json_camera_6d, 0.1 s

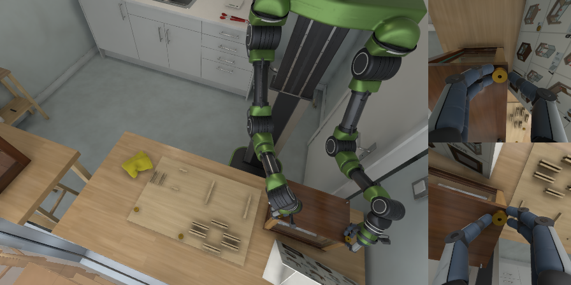R 290 315 977, -7 55 83, -100 1 -10, 24, tips 0 -21 146, 12 19 147, -12 19 147. L 565 405 937, -6 54 84, -44 74 -51, 23, tips 0 22 145, 12 -18 146, -12 -18 146. Base. Camera 2038, 6 -55 -83
{"right": {"position": [0.290, 0.315, 0.977], "rotation": [0.065, 0.834, -0.549, -0.995, 0.015, -0.095], "gripper": 0.024, "thumb": [0.000, -0.021, 0.146], "index": [0.012, 0.019, 0.147], "middle": [-0.012, 0.019, 0.147]}, "left": {"position": [0.565, 0.405, 0.937], "rotation": [0.895, 0.401, -0.196, -0.443, 0.739, -0.508], "gripper": 0.023, "thumb": [0.000, 0.022, 0.145], "index": [0.012, -0.018, 0.146], "middle": [-0.012, -0.018, 0.146]}, "base": [0.000, 0.000, 0.000]}

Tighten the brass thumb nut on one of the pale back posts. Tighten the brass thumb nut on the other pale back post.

{"right": {"position": [0.292, 0.315, 0.977], "rotation": [0.194, 0.824, -0.532, -0.979, 0.128, -0.159], "gripper": 0.021, "thumb": [0.000, -0.020, 0.146], "index": [0.012, 0.018, 0.147], "middle": [-0.012, 0.018, 0.147]}, "left": {"position": [0.565, 0.406, 0.936], "rotation": [0.942, 0.306, -0.136, -0.329, 0.774, -0.540], "gripper": 0.022, "thumb": [0.000, 0.020, 0.145], "index": [0.012, -0.017, 0.146], "middle": [-0.012, -0.016, 0.147]}, "base": [0.000, 0.000, 0.000]}
